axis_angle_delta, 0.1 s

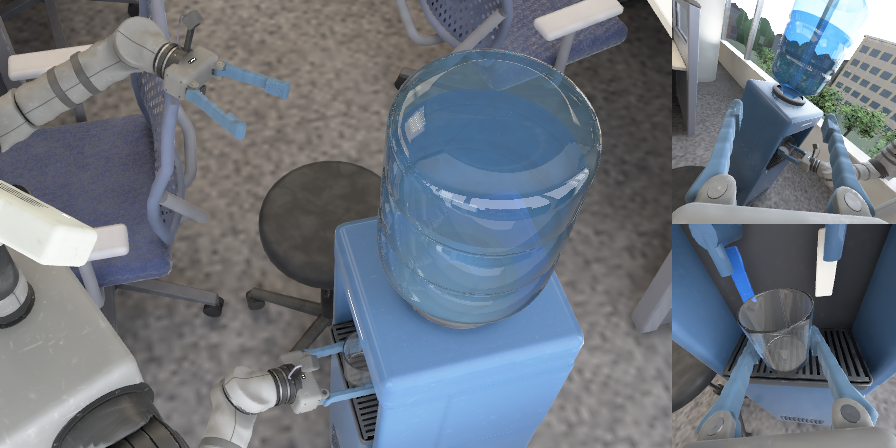R 489 -122 722, 91 -22 -34, -24 -97 0, 71. L 522 216 1090, 37 -93 -7, -89 -38 25, 124. Camera -2 -621 2227, 35 43 -83, 79 -62 2

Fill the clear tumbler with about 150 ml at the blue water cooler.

right position: 0.3 0.4 0.1; rotation: 0.00 0.00 -1.00 0.5; gripper: 6.1
left position: 0.0 0.0 0.0
